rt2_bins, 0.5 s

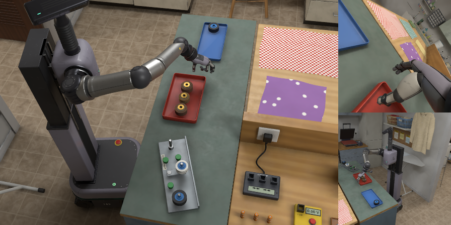R 605 80 974, 0 0 -100, 100 -7 0, 69, tips 12 -2 105, 20 80 105, 5 80 105, -9 34 55. Base. Camera 553 -1215 2381, -6 60 -80, 100 1 -7

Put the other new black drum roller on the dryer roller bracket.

0 128 128 128 128 128 128 38 128 128 128 128 128 128 128 128 128 128 128 128 148 228 128
